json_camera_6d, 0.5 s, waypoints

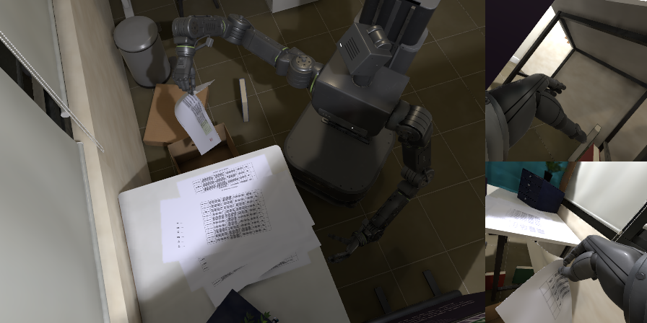R -168 -236 1298, 21 71 67, -36 70 -62, 0, tips 13 35 104, 14 47 105, 5 37 57, -8 34 50, -18 34 46. L 350 342 1545, -99 -7 9, 11 -79 60, 81, tips 13 10 103, 18 -89 104, 3 -89 105, -11 -90 102, -24 -88 86. Camera 1870, -5 -40 -91
{"right": {"position": [-0.168, -0.236, 1.298], "rotation": [0.910, 0.109, -0.401, -0.357, 0.697, -0.622], "gripper": 0.000, "thumb": [0.013, 0.035, 0.104], "index": [0.014, 0.047, 0.105], "middle": [0.005, 0.037, 0.057], "ring": [-0.008, 0.034, 0.050], "little": [-0.018, 0.034, 0.046]}, "left": {"position": [0.350, 0.342, 1.545], "rotation": [-0.029, -0.609, -0.792, 0.111, -0.790, 0.603], "gripper": 0.081, "thumb": [0.013, 0.010, 0.103], "index": [0.018, -0.089, 0.104], "middle": [0.003, -0.089, 0.105], "ring": [-0.011, -0.090, 0.102], "little": [-0.024, -0.088, 0.086]}}

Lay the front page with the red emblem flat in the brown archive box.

{"right": {"position": [-0.166, -0.215, 1.347], "rotation": [0.910, 0.109, -0.401, -0.357, 0.697, -0.621], "gripper": 0.000, "thumb": [0.013, 0.037, 0.103], "index": [0.014, 0.044, 0.104], "middle": [0.005, 0.037, 0.057], "ring": [-0.008, 0.034, 0.050], "little": [-0.018, 0.034, 0.045]}, "left": {"position": [0.353, 0.363, 1.595], "rotation": [-0.028, -0.609, -0.793, 0.110, -0.790, 0.603], "gripper": 0.081, "thumb": [0.013, 0.010, 0.103], "index": [0.018, -0.089, 0.104], "middle": [0.003, -0.089, 0.105], "ring": [-0.011, -0.090, 0.102], "little": [-0.024, -0.088, 0.086]}}
